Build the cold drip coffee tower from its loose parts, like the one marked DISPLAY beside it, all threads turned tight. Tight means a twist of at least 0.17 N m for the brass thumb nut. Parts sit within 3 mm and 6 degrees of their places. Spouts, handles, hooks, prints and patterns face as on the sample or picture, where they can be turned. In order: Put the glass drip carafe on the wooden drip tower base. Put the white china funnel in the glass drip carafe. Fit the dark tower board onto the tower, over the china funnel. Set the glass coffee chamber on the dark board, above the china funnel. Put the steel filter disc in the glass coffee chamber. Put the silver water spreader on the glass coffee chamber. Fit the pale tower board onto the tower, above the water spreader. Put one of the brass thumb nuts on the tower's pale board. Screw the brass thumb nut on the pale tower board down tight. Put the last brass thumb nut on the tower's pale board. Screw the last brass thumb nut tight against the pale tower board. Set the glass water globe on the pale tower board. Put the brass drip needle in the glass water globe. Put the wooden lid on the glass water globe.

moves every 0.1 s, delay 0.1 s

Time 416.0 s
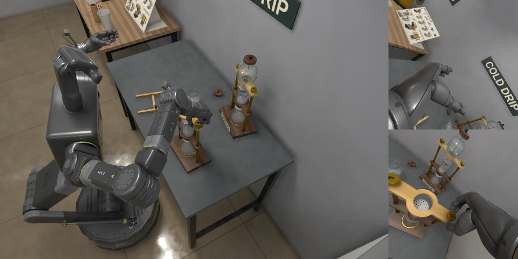C553 R504704411500600499581501558033t515523624i523571626m506571625r490540566l479539559e463664322 L395694542599488492491493401096t515512623i521394624m504394625r487393622l472396602e347774498

R502501499501444501500e526553503
R502500498500445501500
R501500499500451500500
R499500500501459500500t500503500i500496500m500498501
R499500500500470500500t500505500i500494500m500496501
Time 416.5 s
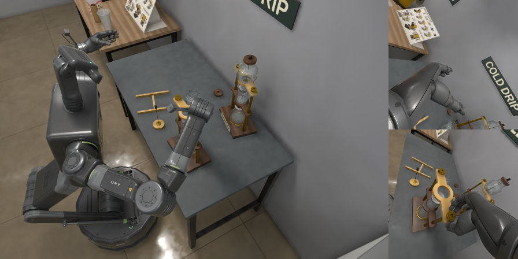C553 R504704411500600499503501600033t515523624i523571626m506571625r490540566l479539559e473684324 L396694542599488492491493401096t515512623i521394624m504394625r487393622l472396602e347774498

R500500500500479500500t500505500i500494500m500495500
R500500500500490500500t500505500m500494500
R500500499500498500500t500504499i500497499m500498499
R500499499500504500500t501508498i500495499m500497499r500500498l500500498
R500499499500508500500t501512497i499493498m500496498r500500497
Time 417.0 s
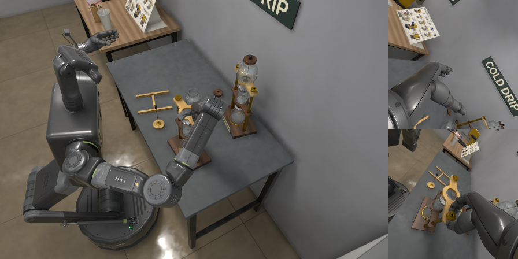C553 R504704411500600500471500596023t515527625i524565626m506566626r490540566l479539559e476687330 L395694542599488492491493401096t515512623i521394624m504394625r487393622l472396602e347774498

R500499499500518500500l501500497e493493487
R500499499499530500500t501513497i499492498m500494498r500500497
R500499499500543500500r500500497l501501498
R500499499500551499500l501501498
R499499499500555499500t502513497r500500497l500500498e484478485
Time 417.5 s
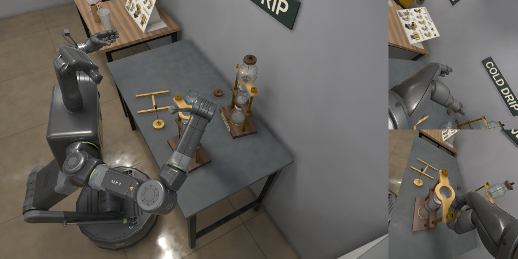C553 R504704411499600499511501599021t514528624i524564626m506564625r490540562l479540556e472683323 L395694542599488492491493401096t515512623i521394624m504394625r487393622l472396602e347774498

R500499500500555500500t502511497m500496499l500500498
R500499500501556500500t502510498i498493498r500501497l500500498e492470508
R500499500500557500500t503508498i498494498m500497499r500501497l500501498
R500499500500558500500e499465532
R501500500500559500500t502507498r500501499l500501499
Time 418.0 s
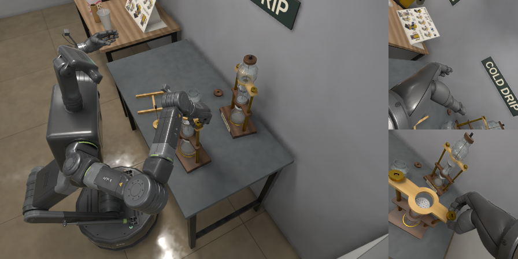C553 R504704411500600499587501549021t515529624i524565626m506565625r490541558l479540552e467671323 L395694542599488492491493401096t515512623i521394624m504394625r487393622l472396602e347774498

R501499500500560499500r499502499
R501499500500560500500t502510498e501473553
R500499500500560500500t502513497i499493499m500496499e491465558
R500499500499561500500t502514496i499493498e481460561
R500499499499555500500t503514496e484472555
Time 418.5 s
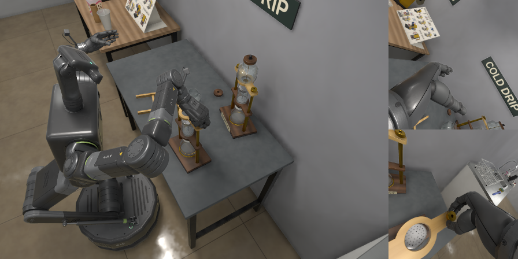C553 R504704411500600500587500451021t515528624i524564625m506564625r490543556l478541551e466655346 L395694542599488492492493401096t515512623i521394624m504394625r487393622l472396602e347774499

R501499499500545500500t502512497
R501499499501532500500t501505499i499497499m500498499
R501499499500519500500t500499500i500500501m500499500
R500499499500508500500t500499500i500501500m500501500
R500499499t501498500i500502500m500502500
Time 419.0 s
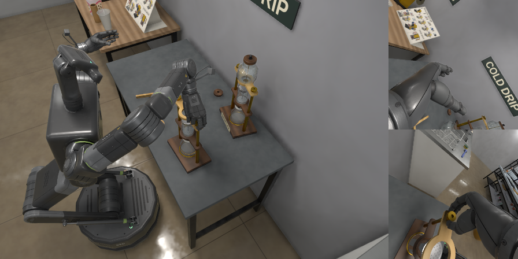C553 R504704411500600500535500406022t514527624i524564626m506565625r490543556l478541551e463649364 L395694542599488492491493401096t515512623i521394624m504394625r487393622l472396602e347774498

Rt501498500i500503500m500502500
Rt501497500i500504500m500503500
Rt500496500i500506500m500505500r500499504l500499503
Rt500497500
Rt500499500i500502500r501497505
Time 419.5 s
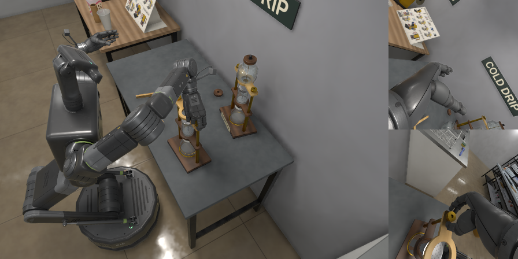C553 R504704411500600500533500406031t515523624i524569626m506569626r490542557l478541552e463650365 L395694542599488492491493401096t515512623i521394624m504394625r487393622l472396602e347774498

R500500499500497500500r501498504l501498503
R500500499500486500500r500498504l501498503
R500499499500473500500r500500502l501499503e495495480
R500499498501460500500r500500502
R500499498501451500500l500500502
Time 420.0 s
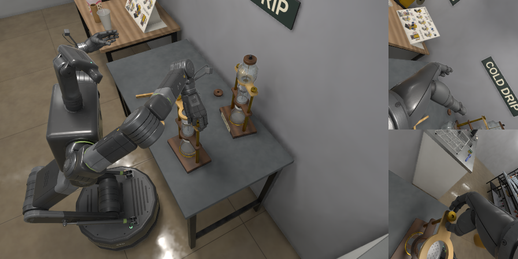C553 R504704412500600499550500413034t515522624i524571626m506571626r490539564l479538557e463649361 L395694543599488492491493401096t515512623i521394624m504394625r487393622l472396602e347774498

R500499499500447500500r500500502e497504452
R500499499500446500500
R500499500500446500500
R500500499500446501500l500501501e501525451
R500500499500446501500
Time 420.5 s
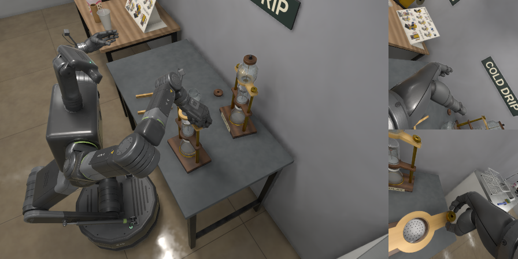C553 R504704412500600499599500485034t515522624i524571626m506571626r490540566l479538559e462653338 L395694542599488492491493401096t515512623i521394624m504394625r487393622l472396602e347774498

R500500498501446501500e501531460
R501500499501446500500
R501500499501446500500
R501500499501446500500
R501500499500446501500e514528500
